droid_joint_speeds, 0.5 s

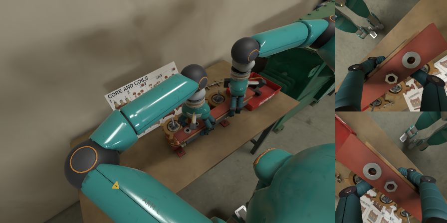R joints 104 56 -65 115 104 -97 -55, 396 -101 257, -4 -1 -100, -74 68 3, 50, tips 0 -34 145, 12 23 147, -12 44 147. L joints 113 56 -77 113 109 -89 -55, 394 85 257, -6 1 -100, 73 69 -4, 51, tips 0 38 145, 12 -20 147, -12 -42 147. Torso joints 451. Base. Camera 153 271 755, 60 -22 -77, -52 -84 -16

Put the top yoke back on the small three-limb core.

[0.03, -0.18, -0.06, -0.67, -0.12, -0.09, -0.48, 0.72, 0.000, 0.000, 0.000, 0.000, 0.000, 0.000, 0.000, 0.000, 0.000, -0.01, -0.19, -0.04, -0.67, -0.07, -0.12, -0.47, 0.71, 0.000, 0.000, 0.000, 0.000, 0.000, 0.000, 0.000, 0.000, 0.000, 0.002, 0.000, 0.000, 0.000]
